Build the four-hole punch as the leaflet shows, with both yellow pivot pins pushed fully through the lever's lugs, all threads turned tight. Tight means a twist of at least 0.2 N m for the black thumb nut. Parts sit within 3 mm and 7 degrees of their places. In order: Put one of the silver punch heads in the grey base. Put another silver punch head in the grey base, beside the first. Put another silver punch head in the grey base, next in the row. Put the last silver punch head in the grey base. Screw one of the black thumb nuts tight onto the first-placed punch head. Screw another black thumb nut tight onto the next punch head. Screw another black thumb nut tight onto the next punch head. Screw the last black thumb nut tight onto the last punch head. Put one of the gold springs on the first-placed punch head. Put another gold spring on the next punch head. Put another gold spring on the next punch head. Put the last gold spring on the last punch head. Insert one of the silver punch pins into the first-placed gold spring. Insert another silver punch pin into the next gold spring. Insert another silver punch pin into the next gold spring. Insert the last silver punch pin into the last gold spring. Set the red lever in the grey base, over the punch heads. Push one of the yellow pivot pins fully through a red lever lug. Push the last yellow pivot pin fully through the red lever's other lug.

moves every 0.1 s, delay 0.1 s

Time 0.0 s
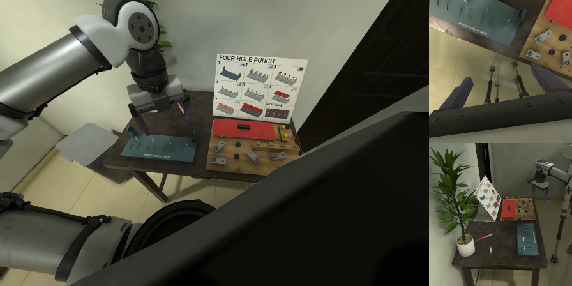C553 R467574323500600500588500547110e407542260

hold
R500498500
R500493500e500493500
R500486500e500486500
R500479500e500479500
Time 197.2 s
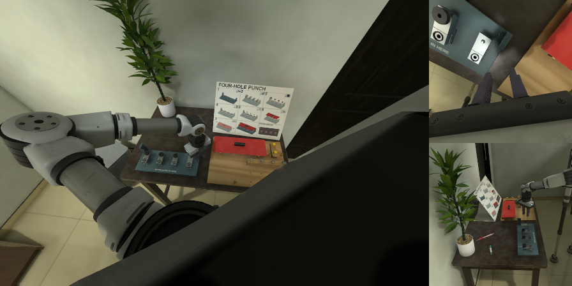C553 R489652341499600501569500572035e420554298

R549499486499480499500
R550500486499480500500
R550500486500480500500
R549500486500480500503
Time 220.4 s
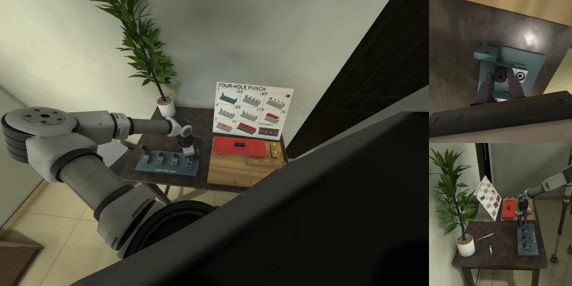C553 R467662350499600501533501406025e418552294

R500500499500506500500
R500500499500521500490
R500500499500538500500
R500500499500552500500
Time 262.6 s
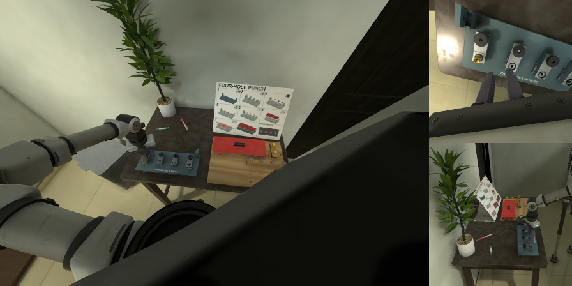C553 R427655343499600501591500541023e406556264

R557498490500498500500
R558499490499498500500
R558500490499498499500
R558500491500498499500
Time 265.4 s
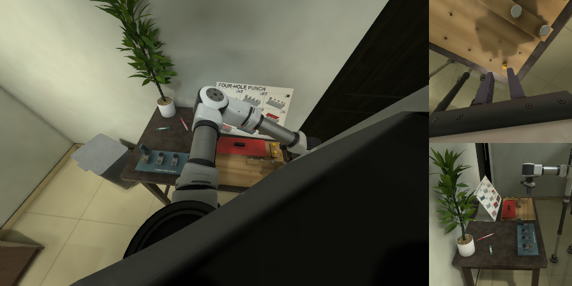C553 R581658319499600500581501559026e498569337

hold
hold
R500500500
R501501500
R503506501
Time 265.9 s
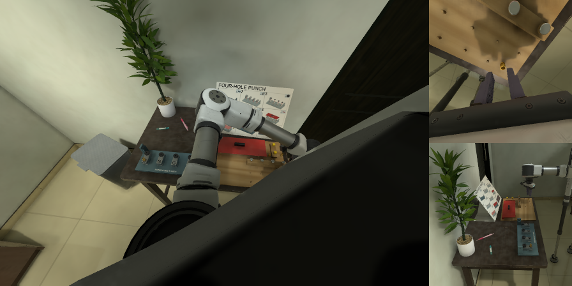C553 R581659319500600500581500559026e498569337

R504513501501500500500
R503520501
R501523501
R500521500
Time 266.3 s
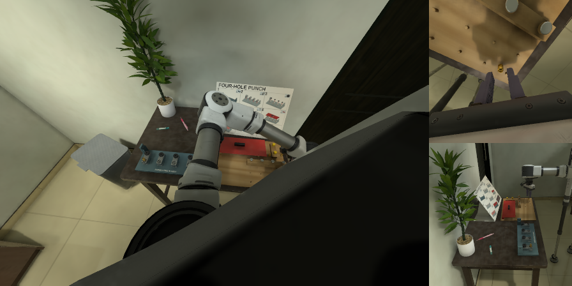C553 R583665319500600501581500559026e501573337

R500516500
R500508500
hold
R500500500
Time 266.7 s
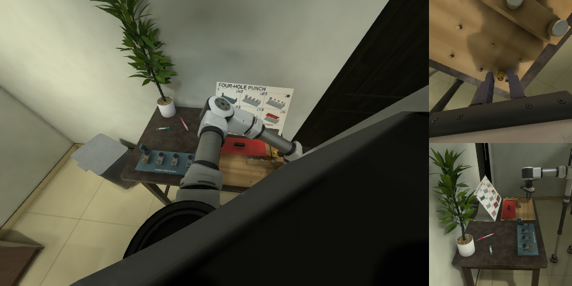C553 R583670319500600501581500559026e501576337

R500500500500500500481
hold
hold
hold
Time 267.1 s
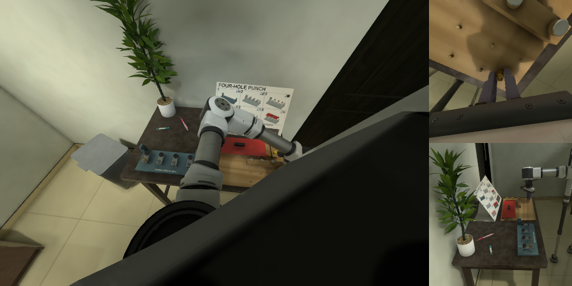C553 R583670319500600501581500559012e501576337

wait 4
R499492500
R495482501
R482472504
R468468506
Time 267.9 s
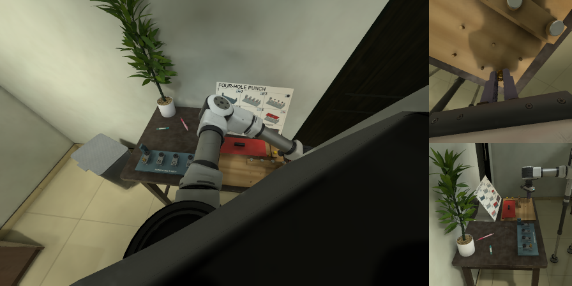C553 R580664320500600501581499559012e498571337

R454473507
R446482508
R442491509
R442496510
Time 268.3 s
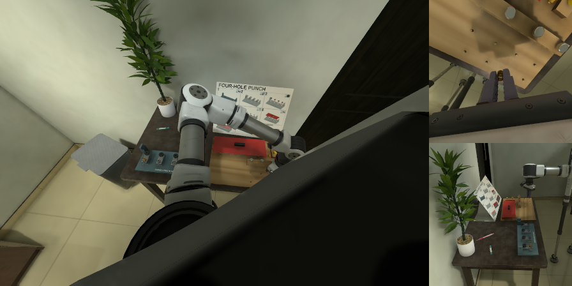C553 R562656323500600501581499559012e476563335

R441499509
R441500510
R441500510500500500500e446485475
R441500509
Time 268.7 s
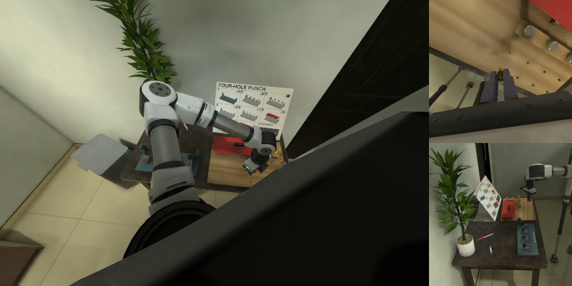C553 R535655327500600501581499559012e453558327

R441500509
R441500510
R441500510
R441501510
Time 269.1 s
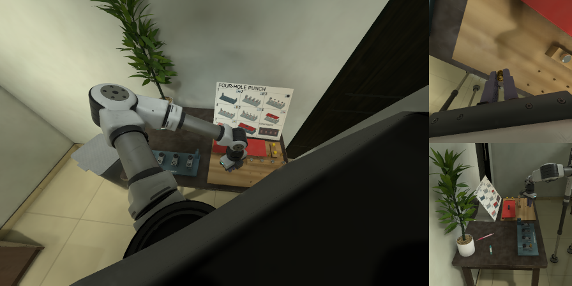C553 R514655330500600501581499559012e433553313

R442501509
R442500510
R441500510
R441500510e468507455
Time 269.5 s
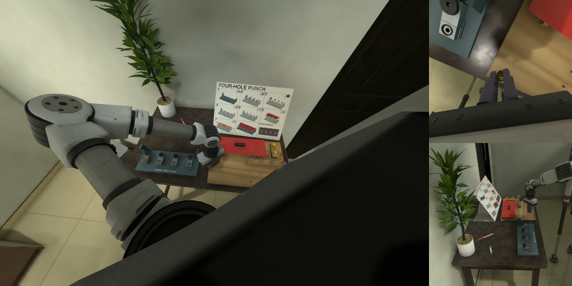C553 R490655334500600501581500558012e420549296

R441500510e471511456
R441501510
R441500510
R442500510
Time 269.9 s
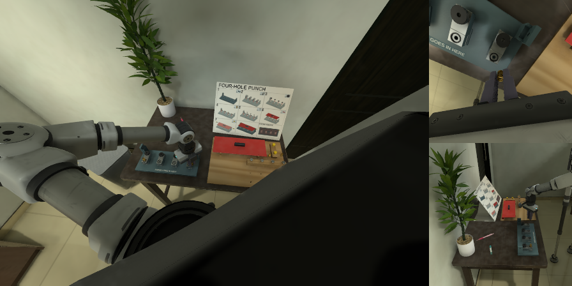C553 R465655338500600501581500558012e411551279

R441501510
R441502510
R442503510
R446504509
